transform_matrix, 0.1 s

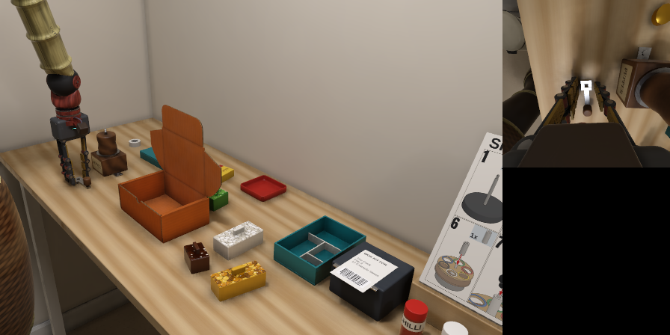R 536 166 25, -1 0 -100, 96 -26 -1, 34. Base. Camera -283 -847 625, 80 43 -43, 48 -88 2
matrix: 0.263 0.965 -0.008 0.536 0.965 -0.263 -0.001 0.166 -0.003 -0.008 -1.000 0.025; gripper: 0.034
base: 0.000 0.000 0.000

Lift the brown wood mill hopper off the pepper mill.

matrix: 0.306 0.952 0.014 0.538 0.951 -0.307 0.036 0.166 0.038 0.002 -0.999 0.061; gripper: 0.071
